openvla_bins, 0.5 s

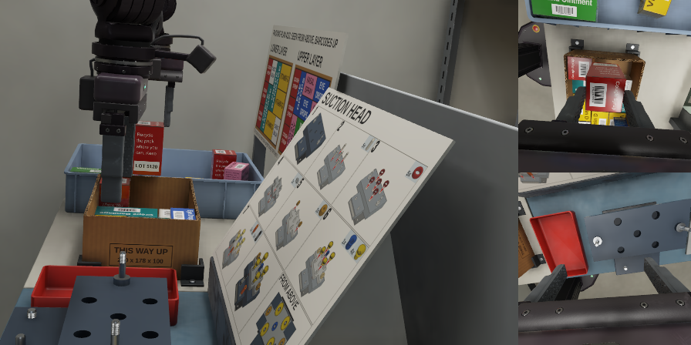R -162 6 781, -9 97 22, 8 22 -97, 110. L -202 -99 1252, -9 97 22, 99 5 16, 54. Base. Camera 409, 9 -97 -22

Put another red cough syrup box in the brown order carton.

128 128 128 128 128 128 255 126 158 135 128 128 128 109 128 128 128
